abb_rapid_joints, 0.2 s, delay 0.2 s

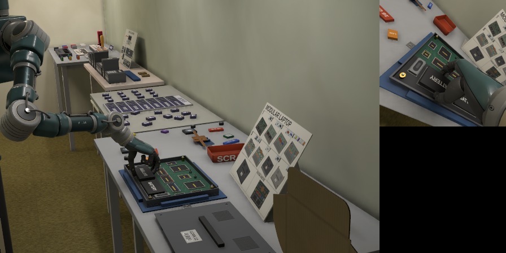R joints -47 34 24 117 20 -47 36, 281 -434 36, 0 0 -100, 88 -48 0, 50, tips 16 13 124, 24 78 125, 6 78 125, -10 43 56, -22 42 51. Torso joints 812. Base. Camera -902 -1751 704, 71 65 -28, 67 -74 -4
MoveAbsJ [-46.6,34.3,24.1,116.7,19.8,-46.6,36.4], vmax, fine, tool0;
g_MoveTo 50.0;
Set_thumb [16.1,13.0,124.2];
Set_index [24.2,78.1,125.2];
Set_middle [6.0,77.9,125.2];
Set_ring [-10.4,42.7,55.7];
Set_little [-22.0,42.2,51.1];
Set_torso [812.1];
Set_base [0.0,0.0,0.0];

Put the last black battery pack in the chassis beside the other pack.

MoveAbsJ [-46.2,34.2,23.5,115.7,19.8,-45.7,36.0], vmax, fine, tool0;
g_MoveTo 35.2;
Set_thumb [16.1,19.5,124.2];
Set_index [23.7,74.6,125.2];
Set_middle [6.0,74.4,124.7];
Set_ring [-10.7,42.2,56.2];
Set_little [-21.6,42.1,51.1];
Set_base [0.0,-0.1,0.0];
